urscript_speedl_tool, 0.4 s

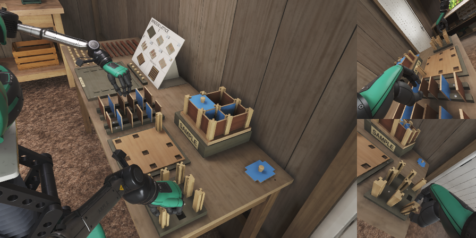R 1 604 375, 0 100 -1, 87 0 49, 16, tips 15 25 124, 15 69 125, 6 43 74, -10 40 66, -21 39 60. L -204 565 896, 29 94 -19, -80 35 49, 18, tips 15 -30 124, 24 -63 125, 6 -64 125, -10 -40 66, -21 -39 60. Base. Camera 703, 4 61 79, 100 -6 0

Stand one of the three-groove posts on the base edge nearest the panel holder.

speedl(in_tool([0.000, 0.000, 0.005, 0.00, 0.00, 0.00]), a=5) # right
rq_move(215) # right
set_thumb([0.000, -0.004, 0.002]) # right
set_index([0.000, 0.003, 0.002]) # right
set_middle([0.000, 0.000, 0.000]) # right
set_ring([0.000, -0.001, 0.003]) # right
set_little([0.000, 0.000, 0.000]) # right
speedl(in_tool([0.000, 0.000, 0.000, 0.00, 0.00, 0.00]), a=5) # left
rq_move(206) # left
set_thumb([0.000, 0.000, 0.000]) # left
set_index([0.000, 0.000, 0.000]) # left
set_middle([0.000, 0.000, 0.000]) # left
set_ring([0.000, 0.000, 0.000]) # left
set_little([0.000, 0.000, 0.000]) # left
set_base([0.000, 0.000, 0.000])
